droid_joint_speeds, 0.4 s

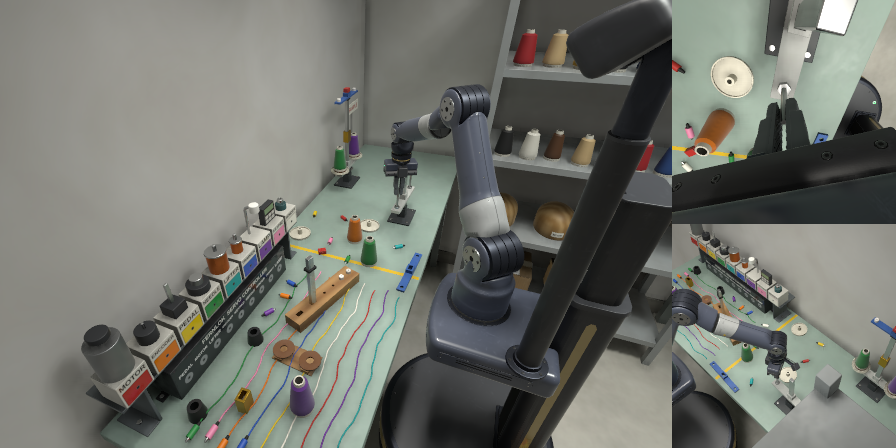R joints 48 39 75 0 66 -166, 393 -373 164, 0 1 -100, -89 -46 0, 8. Torso joints 437. Base. Camera 125 785 830, 34 -75 -57, -92 -40 -2

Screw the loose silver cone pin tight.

[0.00, 0.00, -0.01, 0.00, 0.01, 0.22, 1.00, 0.000, 0.000, 0.000, 0.000]
